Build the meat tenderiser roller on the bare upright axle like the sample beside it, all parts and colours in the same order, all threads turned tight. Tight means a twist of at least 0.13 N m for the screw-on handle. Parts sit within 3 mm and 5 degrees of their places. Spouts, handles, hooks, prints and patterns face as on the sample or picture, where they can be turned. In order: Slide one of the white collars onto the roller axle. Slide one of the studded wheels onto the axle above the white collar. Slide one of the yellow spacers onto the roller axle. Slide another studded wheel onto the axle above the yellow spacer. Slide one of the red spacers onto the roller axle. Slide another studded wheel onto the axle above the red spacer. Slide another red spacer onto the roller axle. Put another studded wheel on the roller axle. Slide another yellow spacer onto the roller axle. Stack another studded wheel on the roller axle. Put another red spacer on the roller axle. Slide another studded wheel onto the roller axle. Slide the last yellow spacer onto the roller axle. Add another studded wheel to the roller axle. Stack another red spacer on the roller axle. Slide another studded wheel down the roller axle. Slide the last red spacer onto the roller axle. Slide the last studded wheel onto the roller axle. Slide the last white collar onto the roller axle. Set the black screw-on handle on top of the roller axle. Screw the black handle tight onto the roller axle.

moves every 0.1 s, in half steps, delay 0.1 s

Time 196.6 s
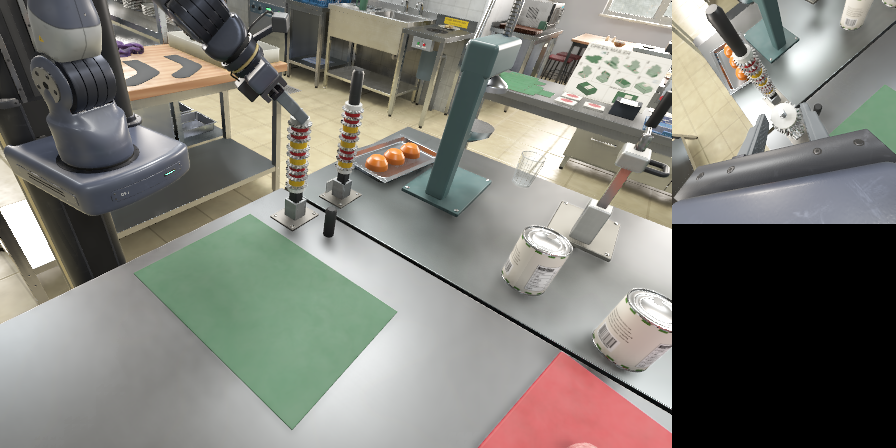C537 R489562425565570528540500408048e387473438

R466510458501496502500
R482532448501490502495
R501554443500478500500
R517566448498468501500
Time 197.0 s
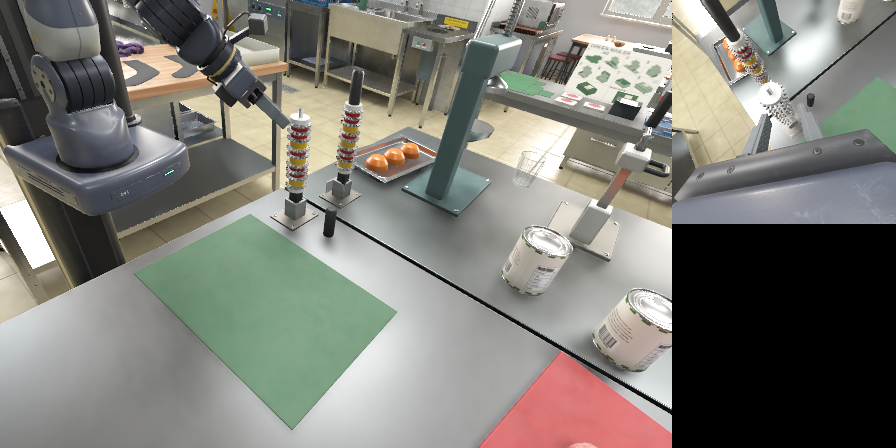C537 R483566415563570532545500411040e392474432

R534572460498462501500
R547570475500462500500
R557566491500464500500
R561562505500462500497
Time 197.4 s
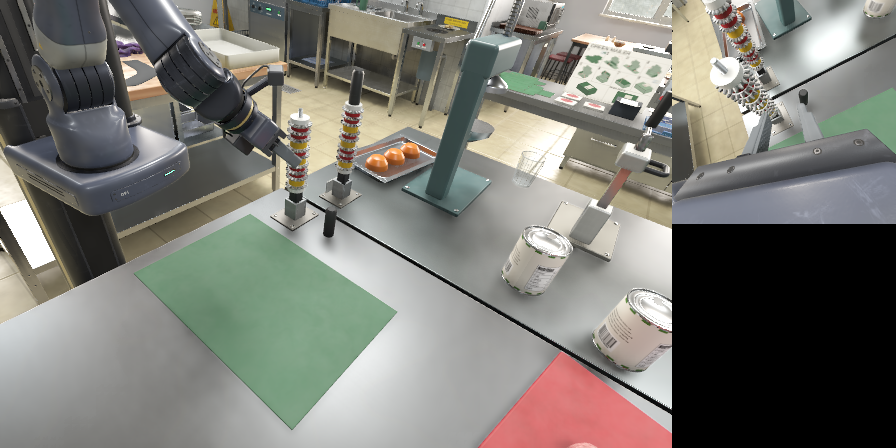C537 R492581408552571548568500426040e413484416

R565558517500462500500
R566556525500466500500
R561554528500476500500
R551552526499484498500
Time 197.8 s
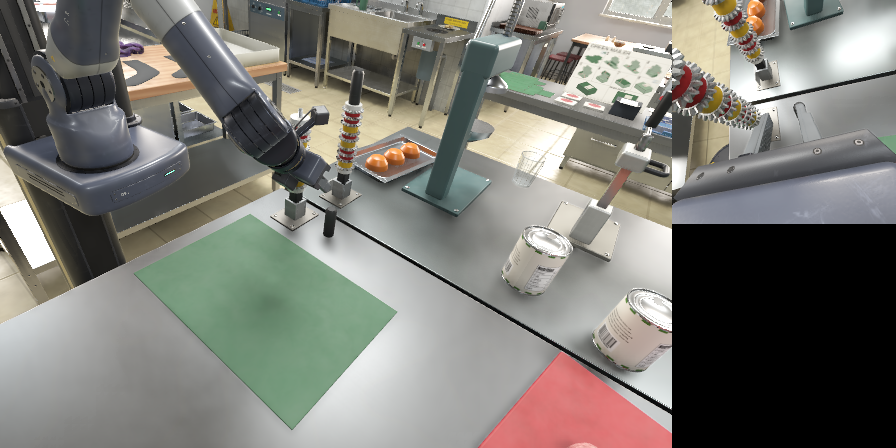C537 R506594412537571560585501447037e432498410

R534540517
R515528509
R504512502
hold
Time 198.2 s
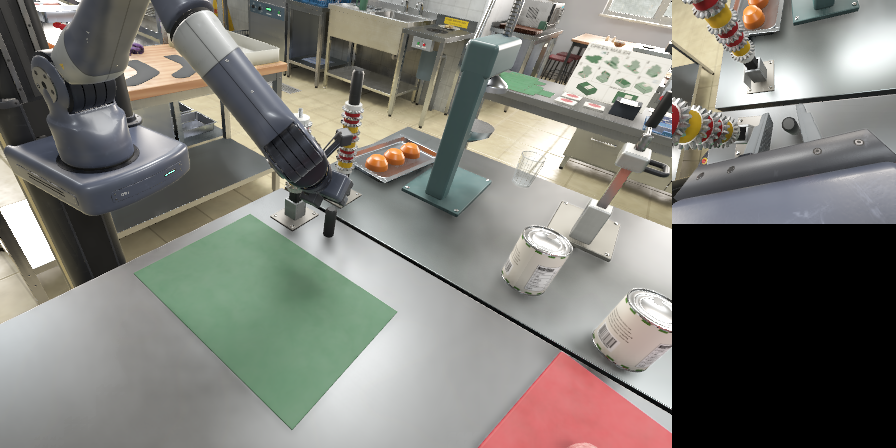C537 R513603415534571562587500451037e438504409

hold
hold
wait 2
R497510502
R498524504
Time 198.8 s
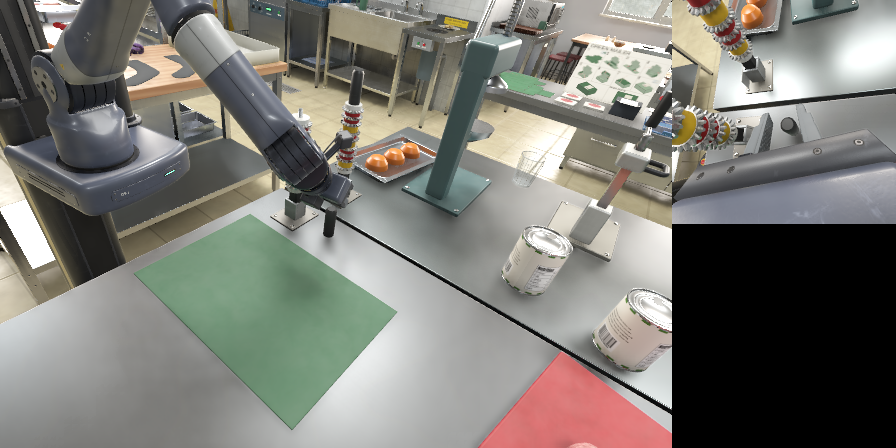C537 R513604415535571561587500451037e438504409

R498544504
R498558501
R497550500
R499532498
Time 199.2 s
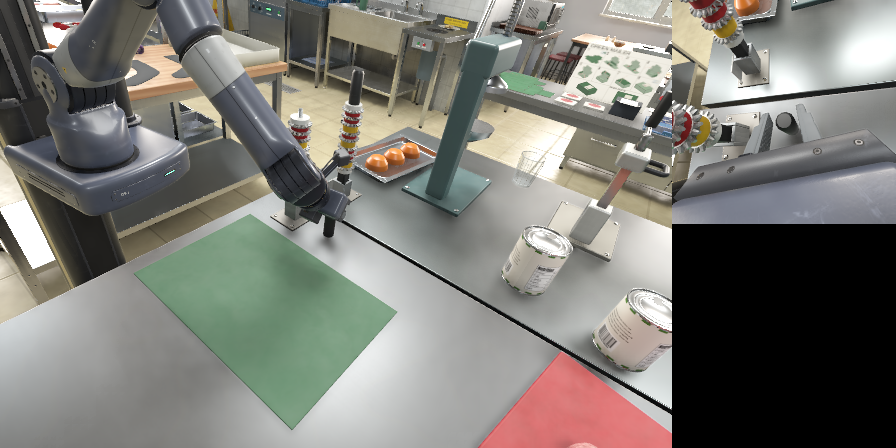C537 R513615415535571562587500451037e442510407

R497514500
hold
hold
R498498501500500500484
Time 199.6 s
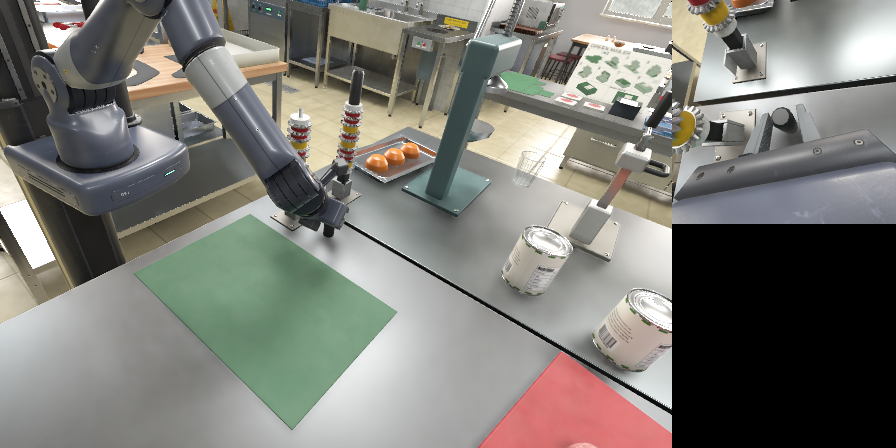C537 R513616415535571561587500451037e443511407

hold
hold
hold
hold
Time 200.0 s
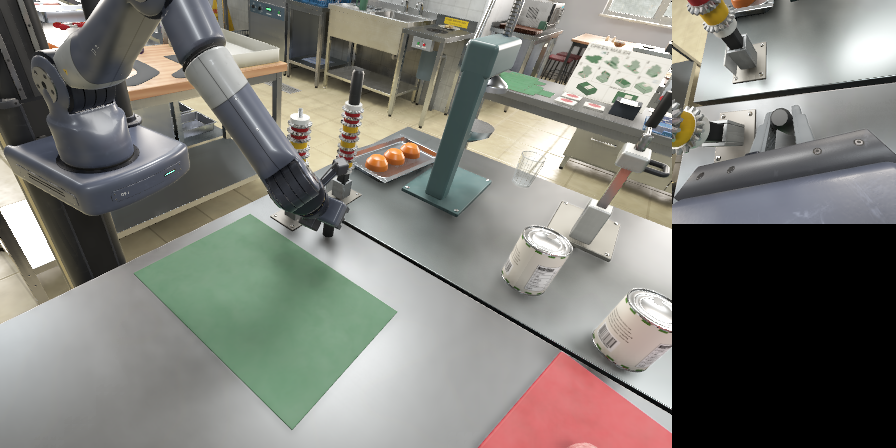C537 R513616415534571561587500451025e443511407

hold
R499498498500500500495
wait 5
R497484500
R497464500
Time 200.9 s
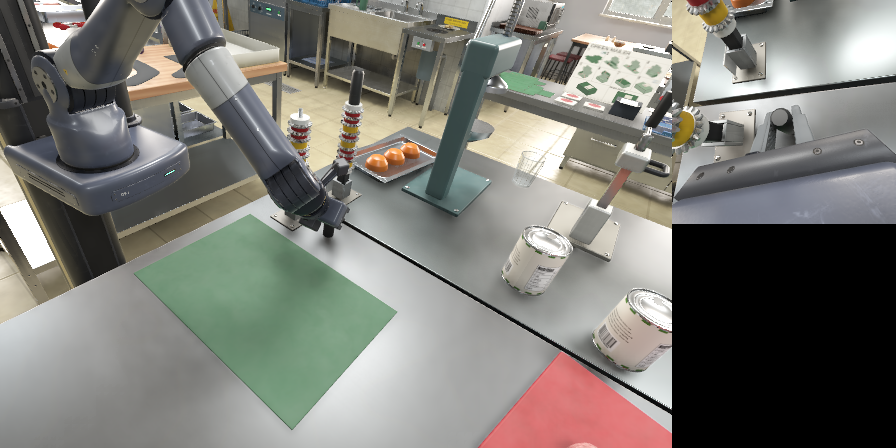C537 R513615415534571561587500451024e442511407

R494436499500502500500
R492412496500508500500
R488400494502518499500
R484402492502526499500
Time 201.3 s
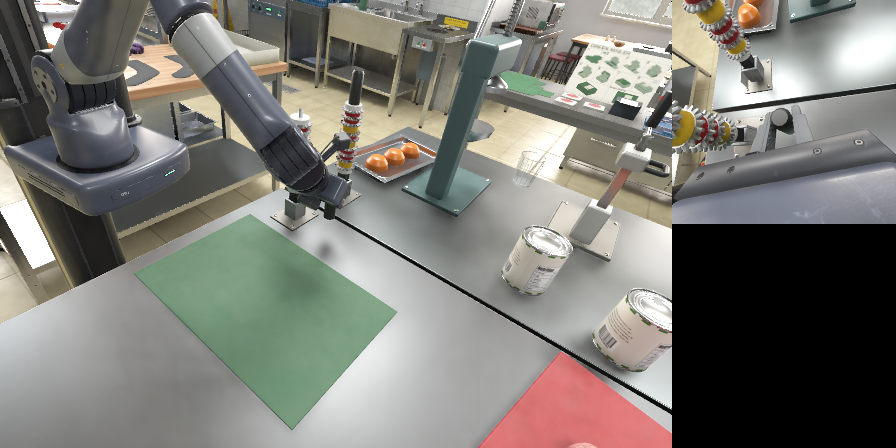C537 R511598414539571559584500445024e434500411

R483404491500532500500
R478402492500534500500
R476402496500534500500
R477404500500534500500
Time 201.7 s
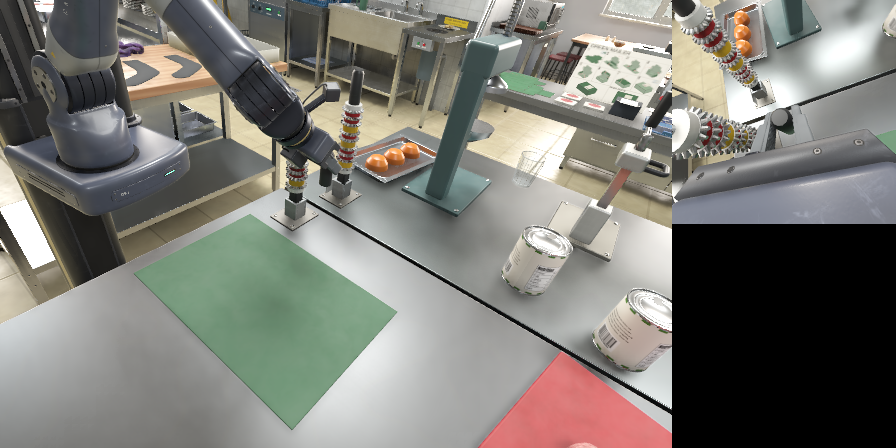C537 R507577413552571548567500426024e418485419

R479406509500536500500
R480406516500534500500
R480408526500530500500
R478418533500526500500
